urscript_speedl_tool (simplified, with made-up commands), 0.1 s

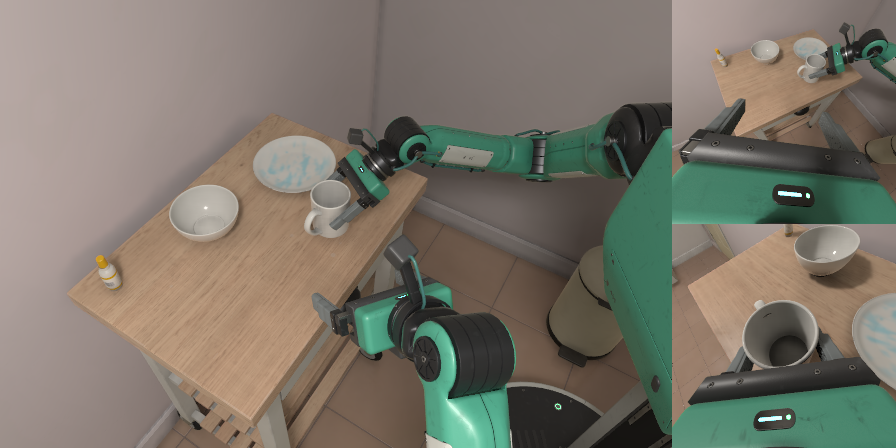R -14 784 699, -74 58 -34, -42 0 91, 77. L 36 565 364, -40 58 71, 90 13 41, 110. Camera 1743, 0 77 64, 100 0 0

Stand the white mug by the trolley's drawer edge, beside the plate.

right: speedl(in_tool([-0.102, 0.149, -0.130, -0.52, -0.04, 0.39]), a=5)
right: rq_move(101)
left: speedl(in_tool([0.002, 0.004, -0.002, 0.00, 0.00, 0.00]), a=5)
left: rq_move(0)
